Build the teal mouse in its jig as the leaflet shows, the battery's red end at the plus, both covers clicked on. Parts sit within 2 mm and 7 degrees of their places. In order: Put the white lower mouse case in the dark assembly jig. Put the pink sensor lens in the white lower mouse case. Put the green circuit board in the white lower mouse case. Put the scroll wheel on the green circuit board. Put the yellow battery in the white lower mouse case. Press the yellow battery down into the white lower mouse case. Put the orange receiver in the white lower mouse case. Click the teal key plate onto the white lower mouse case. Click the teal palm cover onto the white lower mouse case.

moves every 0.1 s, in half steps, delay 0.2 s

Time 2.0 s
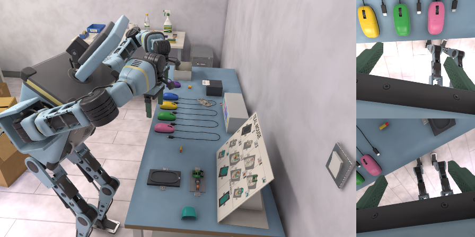C533 R479652493500600500466500406110e441611429 L481663574500600500466500406110e440615639

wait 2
L508498504497496499500
L518496509497488497500
L528492516494480496500
L539490523492474494500
L548488531489466493500e494524513
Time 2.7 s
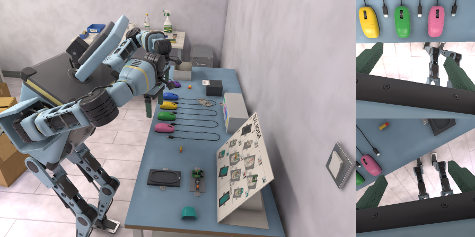C533 R479652493500600500466500406110e441611428 L484662575502600498472499404110e440616640

L557490540487460494500e492526513
L564490548485454492500e494532513
L569494557483448493500
L572498567482444495500
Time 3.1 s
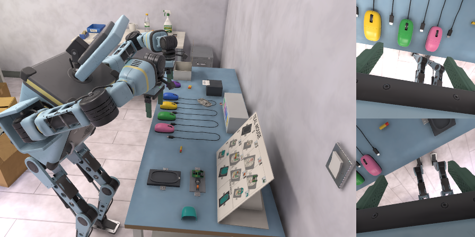C533 R479652493500600500466500406110e441611428 L493660581507599492493492401110e439621642

L573508575481440500500
L572516579482436502500e512550504
L573526581482434504500e516560503
L571536582483432506500e523556499
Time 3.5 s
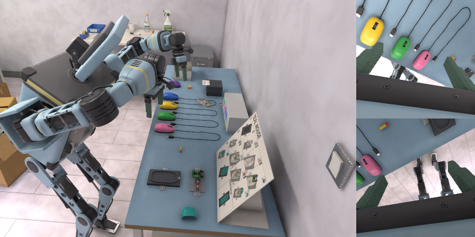C533 R479652493500600500466500406110e441611428 L511660597516597481539476411110e439631645

L568546579484432509500
L562556574485434513500e534550487
L560562567487436517500e539546483
L555564558489438518500e543536477
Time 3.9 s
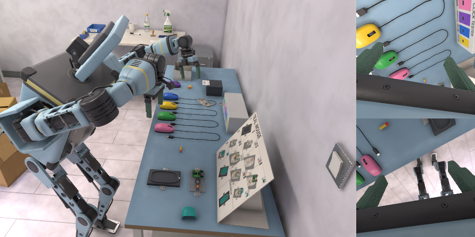C533 R479652493500600500466500406110e441611428 L526668614520595477578470444110e444643644

L553566552492436520500e548536472
L547562541496440520500e553524468
L540558533501446521500e548518465
L536548526504450520500e547510464
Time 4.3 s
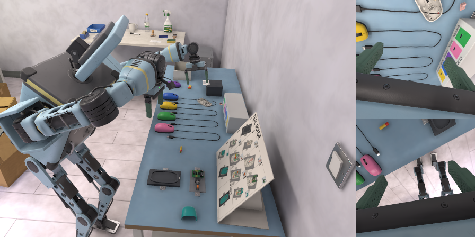C533 R479652493500600500466500406110e441611428 L537681626517596478597480487110e453652639

L532540521506452519500e544502462
L527530518508456516500e541498464
L523520518509460514500e539490466
L518512515511464513500e537486467
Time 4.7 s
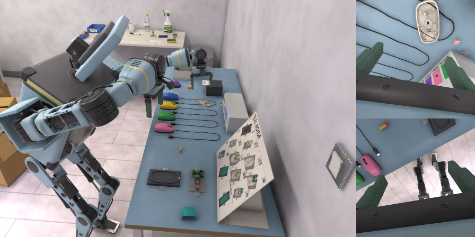C533 R479652493500600500466500406110e441611429 L545691631510598485597494523110e464654631

L515504514512468511500e530486469
L512500511511472509500
L508496510511476507500
L507496508508480504500
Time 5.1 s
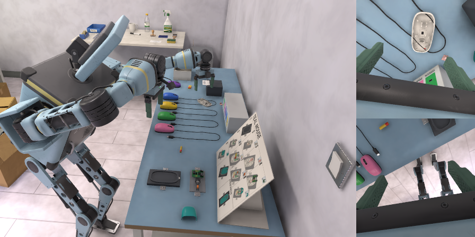C533 R479652493500600500466500406110e441611429 L549693634503600494588500547110e472652624

L505496509507486502500
L504496505505492503500
L501498502503496501500
hold
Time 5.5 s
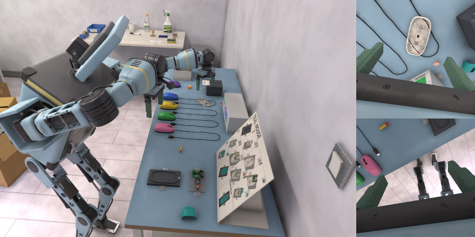C533 R479652493500600500466500406110e441611429 L550692636501600499581500558110e475650620

hold
R496502489 L503508501500500500495
R493506473 L504520501500500500478
R490510449 L506542498
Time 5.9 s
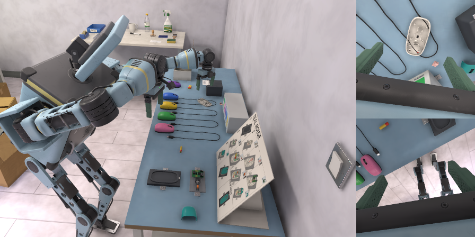C533 R479652493500600500466500406110e441611429 L550692636500600500580500560110e476650619

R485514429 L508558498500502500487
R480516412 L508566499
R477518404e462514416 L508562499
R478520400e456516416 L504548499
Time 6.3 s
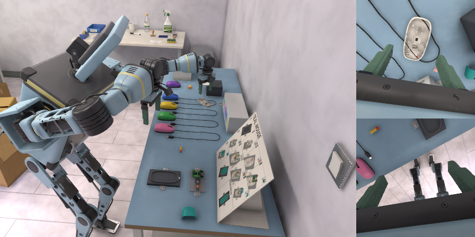C533 R476654480500600500466500406110e438613419 L552702636500600500581500559078e477653618

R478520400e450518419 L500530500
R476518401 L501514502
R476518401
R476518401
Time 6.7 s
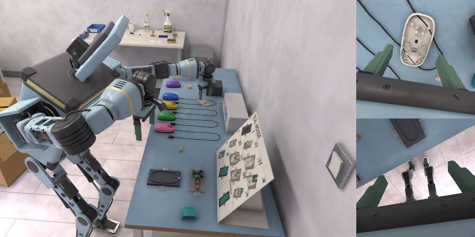C533 R471659459500600500466500406110e429617400 L553712636500600500581500559078e478656615

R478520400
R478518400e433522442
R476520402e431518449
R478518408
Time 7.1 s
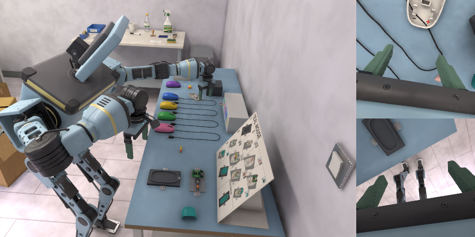C533 R466663438500600500466500406110e416623385 L553712636500600500581500559078e478657615

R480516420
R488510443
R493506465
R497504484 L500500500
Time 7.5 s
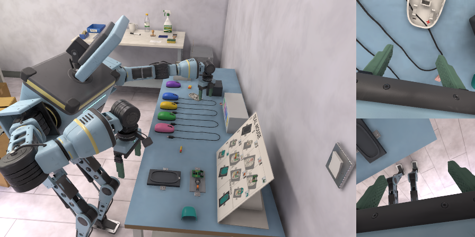C533 R461667419500600500466500406110e402628376 L553712636500600500581500559078e478657615

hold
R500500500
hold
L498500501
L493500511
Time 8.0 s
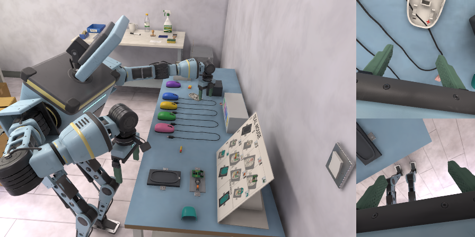C533 R461667416500600500466500406110e399629374 L553711636500600500581500559078e478657615

L483500525
R500500500 L468500542e471498541
L457500556500498500500e460494551
L452502564
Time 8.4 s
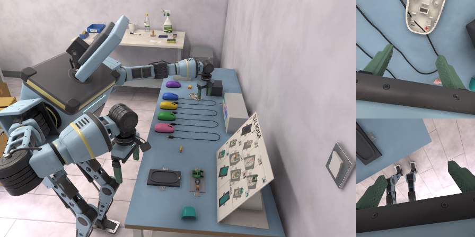C533 R461667416500600500466500406110e399629374 L550712639500600500581500559078e477657617

L453502562
L463500548
L476500531
L490500514
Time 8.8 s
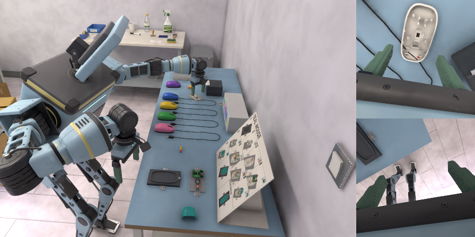C533 R461667416500600500466500406110e399629374 L540712652500600500580500560078e468656628

hold
L500500500
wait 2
L498508501
L498518501
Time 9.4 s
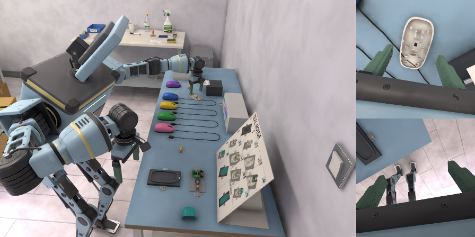C533 R461667416500600500466500406110e399629374 L538712655500600500580500560078e465656630

L498530501499498498500
L500536500
L500530500
L502518499
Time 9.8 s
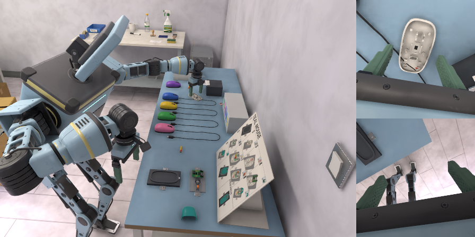C533 R461667416500600500466500406110e399629374 L538717655500600500580500560078e465657630

L500508500
hold
hold
L500500500500500500477
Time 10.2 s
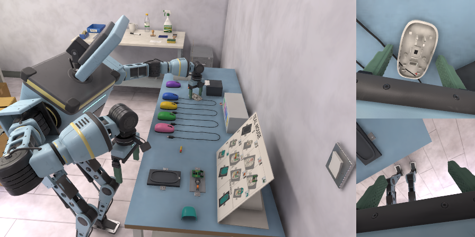C533 R461667416500600500466500406110e399629374 L538720655501600499580500560078e465659630

hold
hold
hold
L500498500
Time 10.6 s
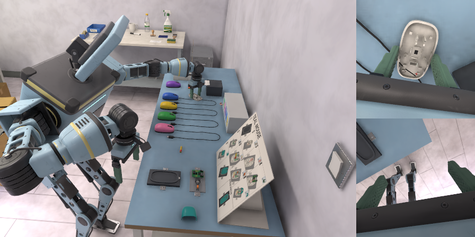C533 R461667416500600500466500406110e399629374 L538720655501600499580500560058e465659630

L500488500
L500472500
L500448500
L499430496500502500500
L493430473500508500500
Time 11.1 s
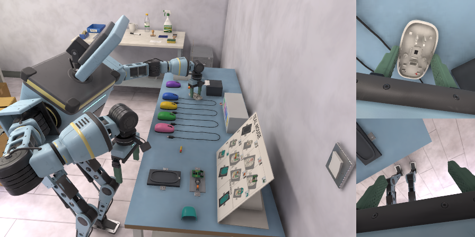C533 R461667416500600500466500406110e399629374 L538718655501600500580500560058e464658630

L487440447500516500500
L481464422500526500500
L475488405499530503500
L475500397499532503500
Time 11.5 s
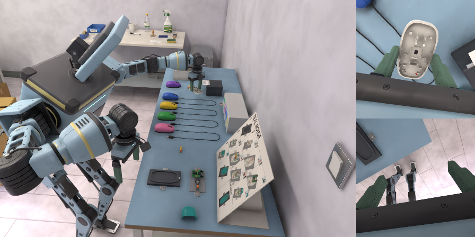C533 R461667416500600500466500406110e399629374 L536703650501600500583499555058e460653634

L474500395498534501500
L474500395498534501500
L474500395498532501500
L474500395498532501500e504496499
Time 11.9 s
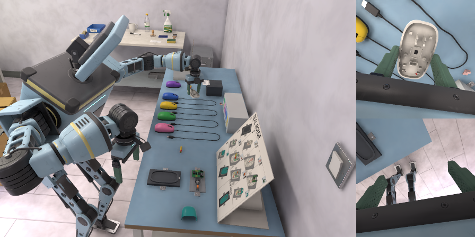C533 R461667416499600500466500406110e399629374 L531701629501600500594499534058e454652639

L472500396499532503500
L475498397500534500500
L474500395500534500500
L475500397498532501500
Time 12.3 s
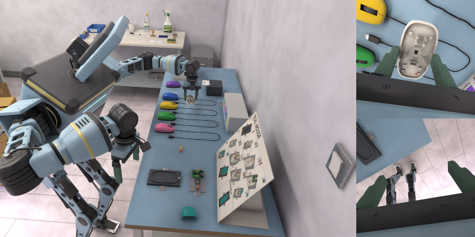C533 R461667416499600500466500406110e399629374 L525701606500600500599500511058e454652639

L473500397499532503500
L473500397501532502500
L474498395500532500500
L474498395498532501500e544518456
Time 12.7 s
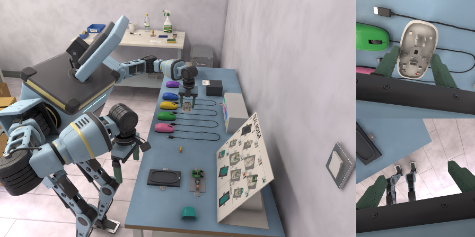C533 R461667416500600500466500406110e399629374 L518701584500600500599500486058e460655634

L473498397498534501500e545516452
L473500397500534500500e547518445
L474500395500532500500
L474500395501532502500
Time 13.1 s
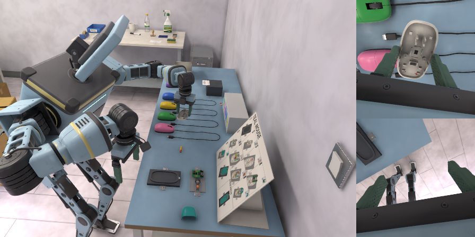C533 R461667416500600500466500406110e399629374 L513701562500600500593500462058e470659625

L472498396498532501500e546506428
L473498397498532501500e543492427
L473498397500532500500e542482423
L472500396500534500500e540482417
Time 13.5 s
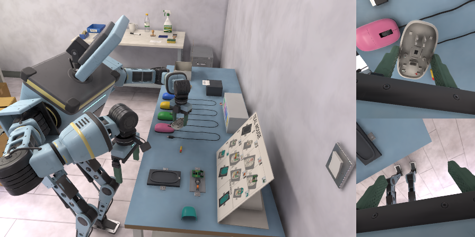C533 R461667416499600500466500406110e399629374 L507700539500600500581500441058e480663610

L474498395498534501500e535490413
L473498397498532501500e526500407
L473498397500532500500e521496405
L473500397500532500500e519478403
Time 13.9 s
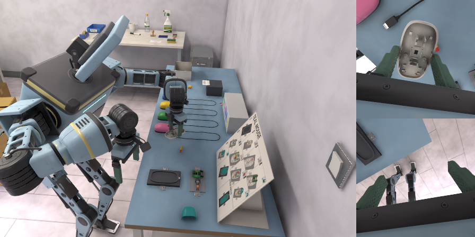C533 R461667416499600500466500406110e400629374 L501700520500600500566500425058e489660592

L473500397500532500500e513476403
L475496397497532499500e504484404
L473498397497532499500
L476500407500530500500
